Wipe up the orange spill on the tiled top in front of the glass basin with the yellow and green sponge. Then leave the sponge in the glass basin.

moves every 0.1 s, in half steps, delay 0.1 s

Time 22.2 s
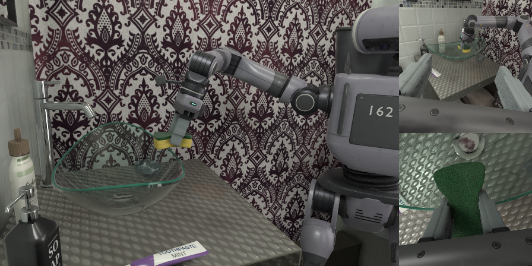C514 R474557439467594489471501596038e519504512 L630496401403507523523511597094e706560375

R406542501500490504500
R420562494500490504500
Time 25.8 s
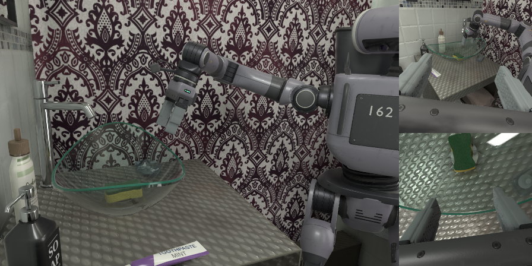C514 R473550446465592485461500592078e519512520 L630496401403507523523511597094e706560375

hold
hold
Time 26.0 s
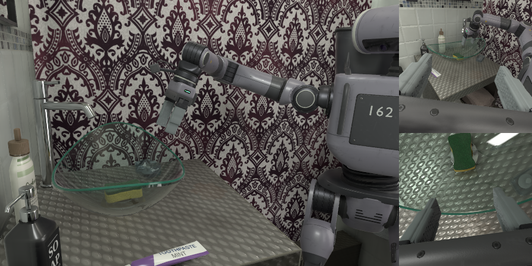C514 R473550446465592485461500592078e519512520 L630496401403507523523511597094e706560375

hold
hold
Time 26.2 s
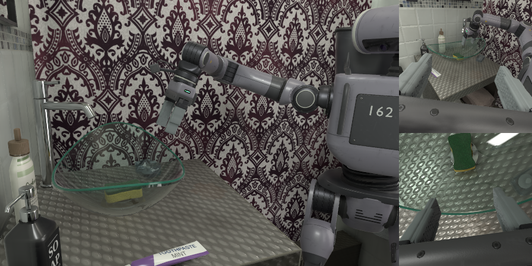C514 R473550446465592485461500592078e519512520 L630496401403507523523511597094e706560375

hold
hold
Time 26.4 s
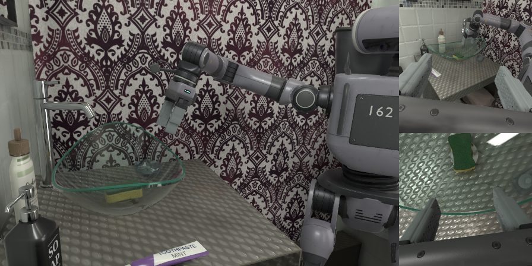C514 R473550446465592485461500592078e519512520 L630496401403507523523511597094e706560375

hold
hold
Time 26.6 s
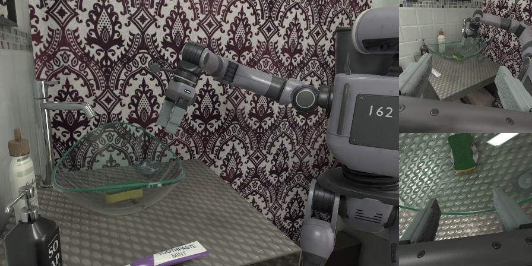C514 R473550446465592485461500592078e519512520 L630496401403507523523511597094e706560375

hold
hold
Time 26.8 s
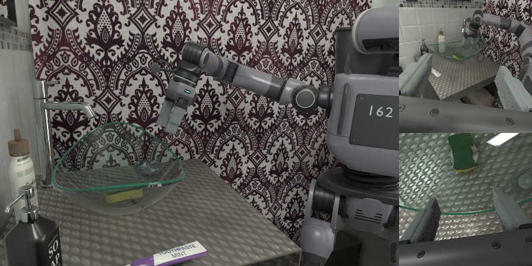C514 R473550446465592485461500592078e519512520 L630496401403507523523511597094e706560375

hold
hold
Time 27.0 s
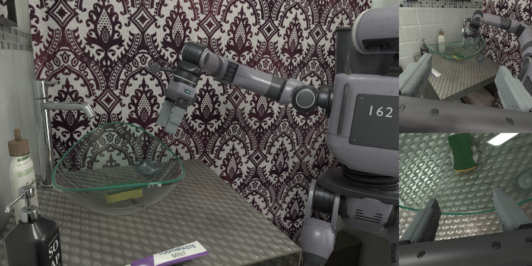C514 R473550446465592485461500592078e519512520 L630496401403507523523511597094e706560375

done
